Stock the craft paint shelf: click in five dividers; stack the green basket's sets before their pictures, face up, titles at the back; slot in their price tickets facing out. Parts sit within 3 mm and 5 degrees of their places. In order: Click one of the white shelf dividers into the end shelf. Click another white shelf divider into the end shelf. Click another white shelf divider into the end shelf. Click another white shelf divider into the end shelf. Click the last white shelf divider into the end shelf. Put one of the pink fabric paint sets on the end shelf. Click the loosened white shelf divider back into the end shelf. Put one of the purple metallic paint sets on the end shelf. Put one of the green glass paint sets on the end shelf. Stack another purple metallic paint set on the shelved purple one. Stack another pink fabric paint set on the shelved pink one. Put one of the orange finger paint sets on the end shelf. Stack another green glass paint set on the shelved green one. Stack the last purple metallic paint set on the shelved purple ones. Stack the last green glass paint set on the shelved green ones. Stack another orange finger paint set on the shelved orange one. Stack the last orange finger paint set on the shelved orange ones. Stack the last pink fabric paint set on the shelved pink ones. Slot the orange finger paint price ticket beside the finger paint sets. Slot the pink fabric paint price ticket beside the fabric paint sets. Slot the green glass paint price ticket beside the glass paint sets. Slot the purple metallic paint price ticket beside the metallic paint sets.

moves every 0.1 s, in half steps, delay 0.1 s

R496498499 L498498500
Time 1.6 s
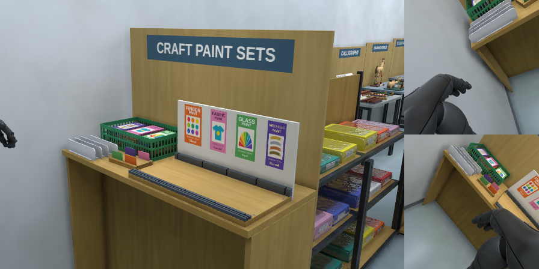C514 R328592552500600500543500590096t515488623i521606624m504606625r487607622l472604602e327550451 L264611642500600500457500410096t515512623i521394624m504394625r487393622l472396602e208623601

R496494497 L496492499
R496482497e504494499 L496482497e503486494
R497468495e505480497 L497468495e502470488
R496454497502500498500e505464497 L497454495502500498500e500454484
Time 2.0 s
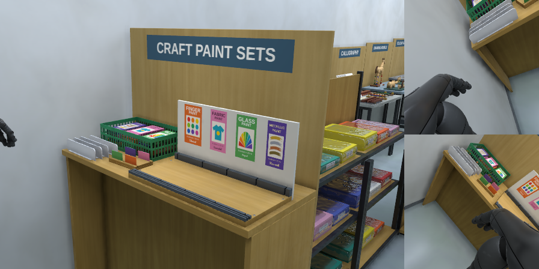C514 R328591552500600500543500590096t515488623i521606624m504606625r487607622l472604602e328550451 L264609642500600500457500410096t515512623i521394624m504394625r487393622l472396602e208622601

R496448497e502454498 L496446497e500446484
R496440499e500448500 L496440499e502438486
R496444499e498448500 L498446500e500440486
R498448500e498448498 L498448500e500444488
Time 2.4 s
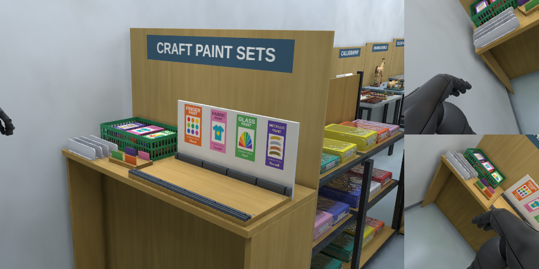C514 R328580551500600501543499590096t515488623i521606624m504606625r487607622l472604602e328541451 L264598642500600501457501410096t515512623i521394624m504394625r487393622l472396602e208611598

R498456500e498452498 L498458500e498452488
R498456500e498452498 L498456500e500452488
R498454500e500452500 L498456500e499452490
R498456500e500454500 L496456499e499452490
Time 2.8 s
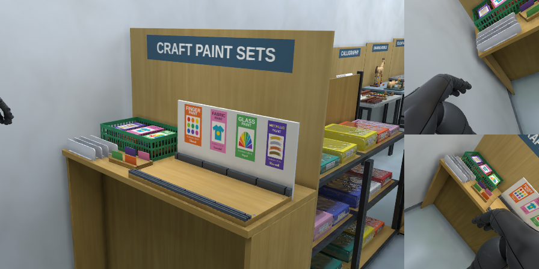C514 R328571551500600500543499590096t515488623i521606624m504606625r487607622l472604602e327531451 L264589642500600501457501410096t515512623i521394624m504394625r487393622l472396602e208601595

R496456499e500454500 L496456499e499452490
R496456501500500500500e500454500 L498458500e499452492
R498454502e500454500 L498456500e499452492
R498454500e502454500 L498456502e501452492
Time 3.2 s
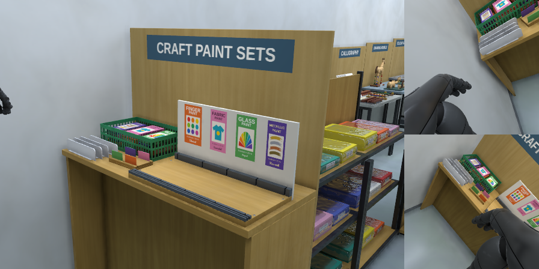C514 R328562551500600500543500590096t515488623i521606624m504606625r487607622l472604602e327521451 L264581642500600501457501410096t515512623i521394624m504394625r487393622l472396602e207591593

R498452500e502454500 L498454502e501450492
R498452500e502454500 L498454500e503450492
R498454502e502454502 L496456499498500500500e503452492
R498460502e504458503 L496462499e503458492
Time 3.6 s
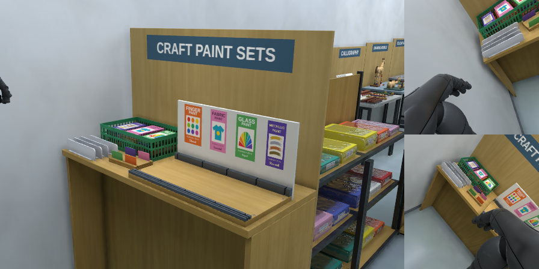C514 R328553551500600500543500590096t515488623i521606624m504606625r487607622l472604602e327511451 L264572642500600500457500410096t515512623i521394624m504394625r487393622l472396602e207581592

R496470499500500500500e506466501 L498470500500500500500e501466494
R496486499 L498484500e503482494
hold
hold
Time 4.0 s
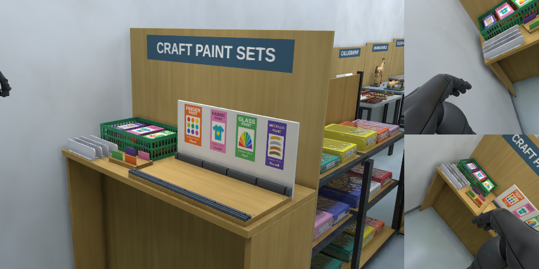C514 R328549552500600500543500590096t515488623i521606624m504606625r487607622l472604602e328504451 L264568642500600500457500410096t515512623i521394624m504394625r487393622l472396602e208575591

R496494497
hold
hold
hold
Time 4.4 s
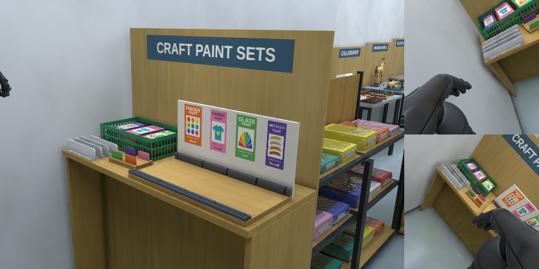C514 R328549552500600500543500590096t515488623i521606624m504606625r487607622l472604602e328505451 L264568642500600500457500410096t515512623i521394624m504394625r487393622l472396602e208575591

Li499500500m500510500r500504501
Li497500500m500534493r500524499l501512505
Li495500500m501555471r501558481l505543504
Li495500500m502550457r502560455l507563481
Lm502528461r502539451l505551456
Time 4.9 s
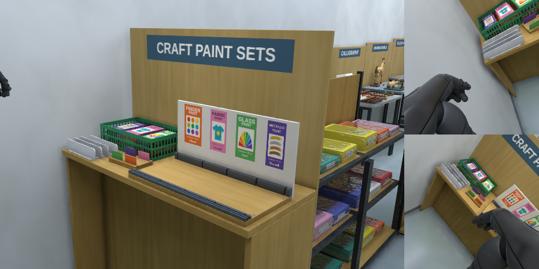C514 R328549552500600500543500590096t515488623i521606624m504606625r487607622l472604602e328505451 L264568642500600500457500410086t515512623i518395624m504429617r487421620l473411608e208575591

Lr502512466l503524457
Lm501503492r501501488
Lm500500494l500499491
Lm500500496r500500498
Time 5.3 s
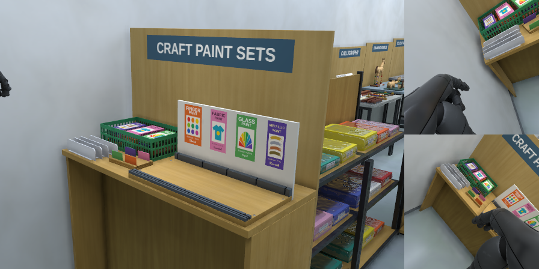C514 R328549552500600500543500590096t515488623i521606624m504606625r487607622l472604602e328505451 L264568642500600500457500410072t515512623i515395624m506457578r490460571l479462564e208575591

Lr500500498l500499497
Lr500500496
Lr500500498
Lr500500498
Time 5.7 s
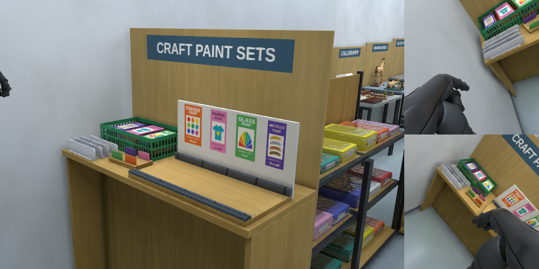C514 R328549552500600500543500590096t515488623i521606624m504606625r487607622l472604602e328505451 L264568642500600500457500410072t515512623i515395624m506457575r490460568l478461560e208575591

hold
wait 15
L505490495502500502500t500496501i500509502
L517482492501500504500t500491502i500515502e507474505
L538466485505500511500t500489501i500516501e513444510
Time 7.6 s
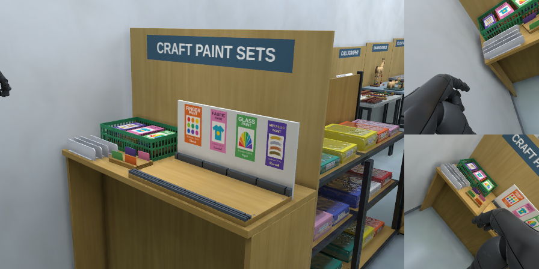C514 R328549552500600500543500590096t515488623i521606624m504606625r487607622l472604602e328505451 L265567642499600501457500410067t515510624i515399625m506457575r490460566l478461559e208574591

L553452481506500515500t500487500i500512500e523418507
L562442476508498517500t500490500i500511500e528400500
L560446476506498515500t500489500i500512500e532400490
L545458482507500511500t500488500i500512500e530420486
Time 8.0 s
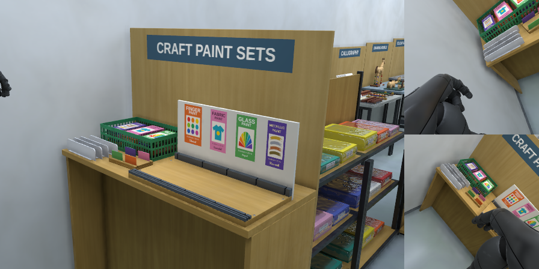C514 R328549552500600500543500590096t515488623i521606624m504606625r487607622l472604602e328505451 L276558638489599504458499409044t515496624i515417626m506457575r490460566l478461559e212560592

L528472490503500506500t500489500i500512500e521450483
L511484495t500490500i500512500e511470491
Lt500491500i500508500
Lt500490500i500506500
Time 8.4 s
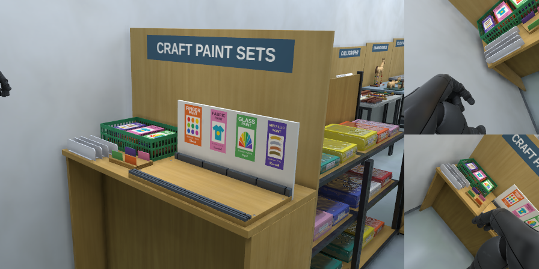C514 R328549552500600500543500590096t515488623i521606624m504606625r487607622l472604602e328504451 L281553636484599506458499409024t515483625i515432626m506457574r490460566l478461559e216548589

Lt500490500i500504500
Lt500495499i500508498
Lt502477493i504525491m500500497r500500498l501500498
L496498497t500497500i500499500m500499500r500499500l501500500
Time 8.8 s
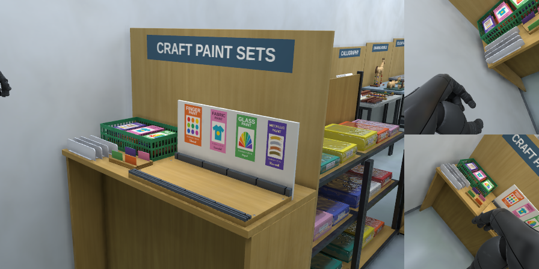C514 R328549552500600500543500590096t515488623i521606624m504606625r487607622l472604602e328505451 L281553637484599506458499409010t515473624i516439625m506457574r490460566l478461559e216547589

L494496497t501489497i501508497m500500499r500499499l500500499
Lt499507503i498487504m500500502r500500501l500500501
Lm500500501
hold
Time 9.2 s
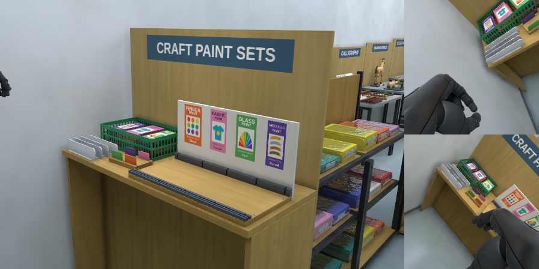C514 R328549552500600500543500590096t515488623i521606624m504606625r487607622l472604602e328505451 L281553636484599506458499409000t516465623i516443624m506456574r490460566l479461559e216548589

L496498497i499496501
hold
B501499499
B505498497
B511495493
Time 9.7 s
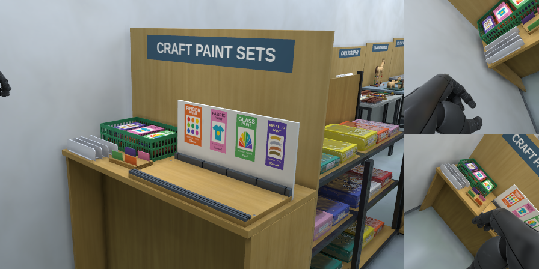C514 R328549552500600500543500590096t515488623i521606624m504606625r487607622l472604602e328505451 L281553636484599506458499409008t515470625i515437626m506456575r490460566l479461559e216548590

B517492489
B522489486
B527486483
B532483479
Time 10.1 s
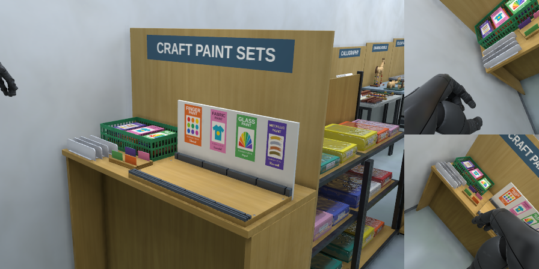C514 R335549552500600500546500589096t515488623i521606624m504606625r487607622l472604602e332505452 L291553638485599507455499410008t515470625i515437626m506456575r490460566l479461559e225548594

B536481476
B541479473
B544477471
B548475468
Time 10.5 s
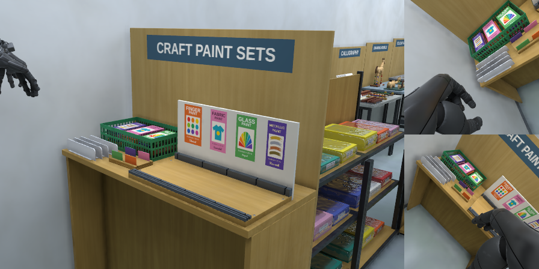C514 R353549554500600500552500586096t515488623i521606624m504606625r487607622l472604602e342505454 L315553643485599508449499414008t515470625i515437626m506456575r490460566l479461559e245548603

B552473466
B555471464
B557470462
B560468460
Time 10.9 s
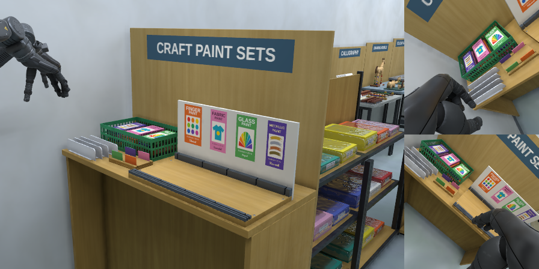C514 R378549555500600500560500580096t515488623i521606624m504606625r487607622l472604602e357505456 L349553647486599509441499419008t515470625i515437626m506456575r490460566l479461559e276548614

B561468460
B562467460
B561467459
B561467459
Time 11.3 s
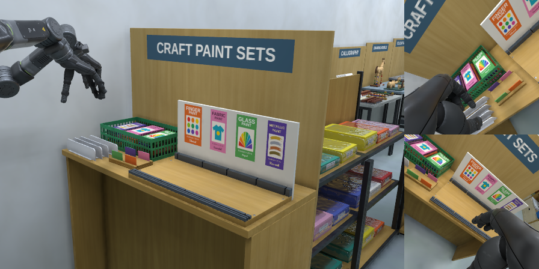C514 R408549552500600500569500572096t515488623i521606624m504606625r487607622l472604602e375505456 L390553647487599511431499427008t515470625i515437626m506456575r490460566l479461559e314548623

B562467459
B561467460
B561468460
B559469461
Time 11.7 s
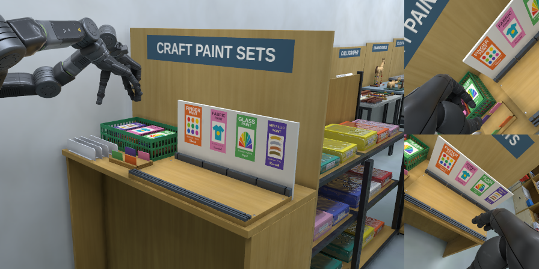C514 R437549545500600500578500563096t515488623i521606624m504606625r487607622l472604602e393505454 L431553641489599512423499436008t515470625i515437626m506456575r490460566l479461559e352548627

B555471463
B553471465
R492494499500500500500 B550473467
B546476470
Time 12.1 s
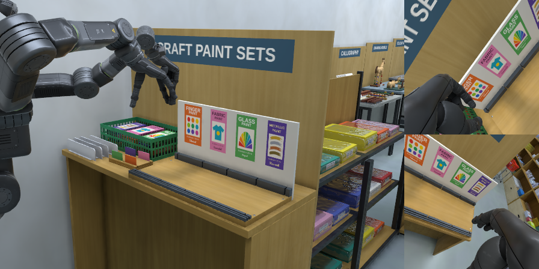C514 R464549535500600500584500554096t515488623i521606624m504606625r487607622l472604602e409505450 L469553632490599513416499445008t515470625i515437626m506456575r490460566l479461559e389548627

B543478472
R494498503 B539480474
B534483478
B528486481
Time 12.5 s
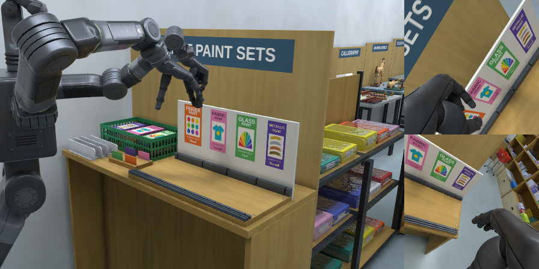C514 R483549526500600500589500546096t515488623i521606624m504606625r487607622l472604602e422505446 L496553622491599514412499453008t515470625i515437626m506456575r490460566l479461559e416548624

B523488485
B518491488
B513494492
B507496495
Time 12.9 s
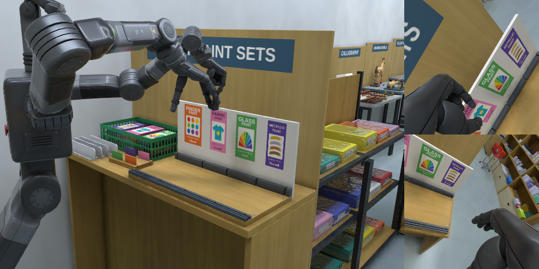C514 R493549520500600500591500542096t515488623i521606624m504606625r487607622l472604602e428505443 L511553615492599515410499457008t515470625i515437626m506456575r490460566l479461559e431548621

hold
hold
hold
hold
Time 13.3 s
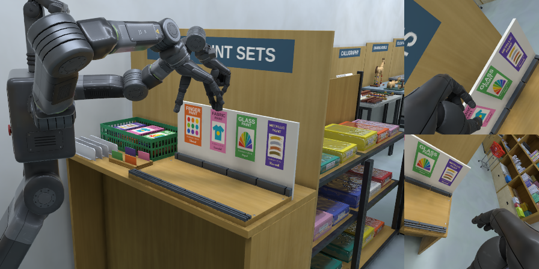C514 R495549519500600500591500541096t515488623i521606624m504606625r487607622l472604602e429505443 L514553614492599515409499458008t515470625i515437626m506456575r490460566l479461559e434548621

hold
L490502511e498502518
L477504523500498498500e493514539
L455508546498496498500e482522572
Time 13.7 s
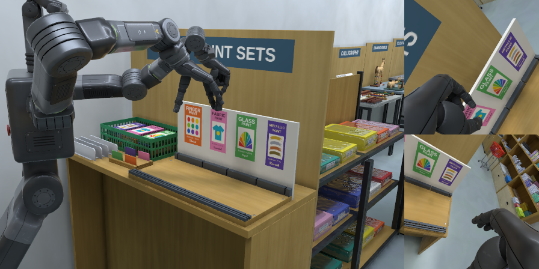C514 R495549519500600500591500541096t515488623i521606624m504606625r487607622l472604602e429505443 L513553614492599515409499458008t515470625i515437626m506456575r490460566l479461559e434548621

L437512562498496498500e466524600
L418518584498494498500e449520626
L406526594498492498500e431514638
L400526599496492497500e412500641
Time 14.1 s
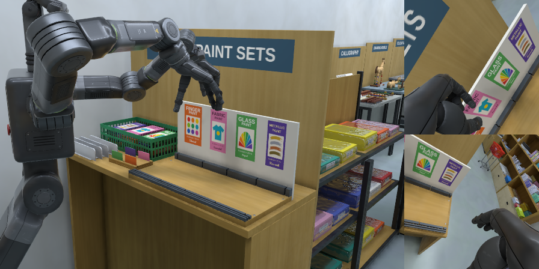C514 R495549519500600500591500541096t515488623i521606624m504606625r487607622l472604602e429504443 L503556625494599515411501455008t515470625i515437626m506456575r490460566l479461559e427553640

L398526599496492499500e397486633
L400522599496494497500e387474620
L398520597496492497500e377478606
L395518589496492497500e386498581
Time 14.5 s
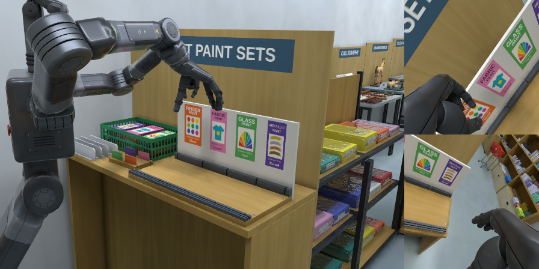C514 R495549519500600500591500541096t515488623i521606624m504606625r487607622l472604602e429505443 L484561645495599513413502451008t515470625i515437626m506456575r490460566l479461559e408551667

L388506580498492498500e386512567
L382496567498494498500e390520554
L375486558498492498500
L370478549498492498500
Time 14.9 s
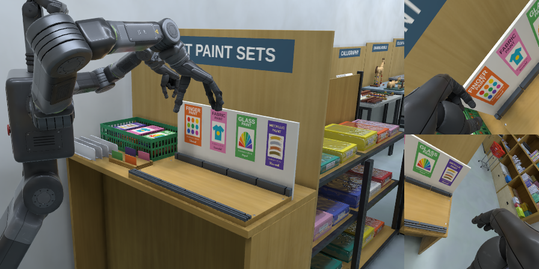C514 R495549519500600500591500541096t515488623i521606624m504606625r487607622l472604602e429505443 L462563661497599511416503446008t515470625i515437626m506456575r490460566l479461559e385552682

L369474543498492498500
L367474540498492498500
L367474542498492498500
L367474542498492498500
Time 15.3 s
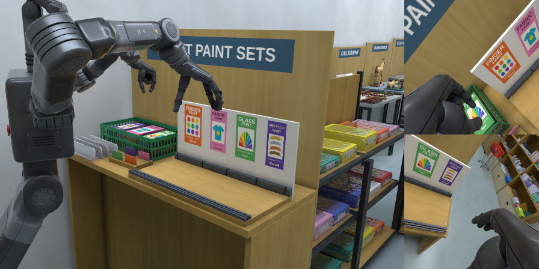C514 R494549519500600500591500541096t515488623i521606624m504606625r487607622l472604602e429505443 L436559670499599510419505442008t515470625i515437626m506456575r490460566l479461559e360552688

L369474543498492498500
L371480541498494498500
L377494542498494498500
L387518545500492498500e321462407
